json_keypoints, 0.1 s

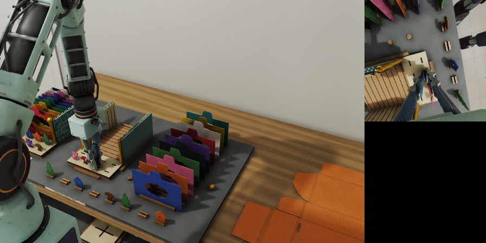R 439 161 855, 0 0 -100, -100 1 0, 13. Base. Camera -228 -503 1620, 73 38 -56, 46 -89 0
{"arm": {"points": [439.5, 160.9, 975.2, 455.9, 160.4, 855.2, 422.9, 160.7, 855.2]}, "base": [0.0, 0.0, 0.000]}

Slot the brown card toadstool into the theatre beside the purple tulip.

{"arm": {"points": [439.6, 160.6, 975.3, 456.0, 160.3, 855.3, 423.0, 160.6, 855.3]}}
